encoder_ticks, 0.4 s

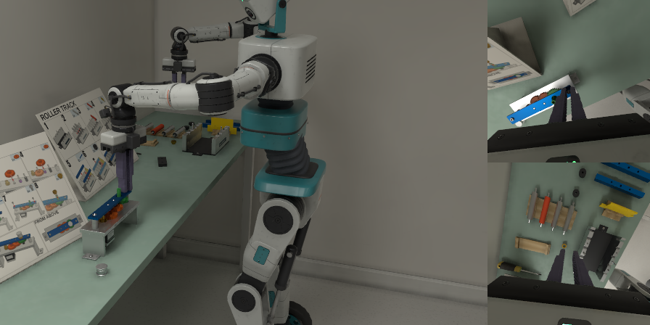R joints 106 50 -109 87 -79 84 -68, 515 -309 184, 0 0 -100, -98 -22 0, 20. L joints 19 93 -28 111 89 -81 3, 350 469 117, 0 0 -100, -29 -96 0, 10. Torso joints 390. Base. Camera -357 1781 719, 25 -91 -33, -96 -28 4
3256,2613,810,3035,1148,3007,1279,20,2264,3101,1730,3310,3061,1128,2084,10,390,0,0,2048

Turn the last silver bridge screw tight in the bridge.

3256,2613,810,3036,1148,3007,1279,20,2262,3103,1731,3310,3062,1130,1500,0,390,0,0,2048
